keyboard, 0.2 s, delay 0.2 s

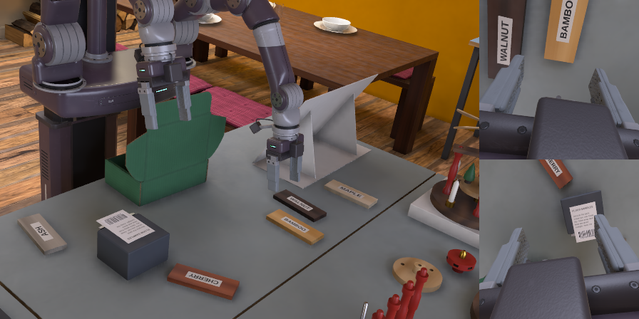R -89 501 1140, 22 95 -23, -70 -1 -72, 79. L 203 732 1349, 12 99 -11, -68 0 -73, 79. Base. Camera 845, 5 45 89, 99 -12 0

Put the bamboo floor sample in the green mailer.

L> d11 f20 s11 x3
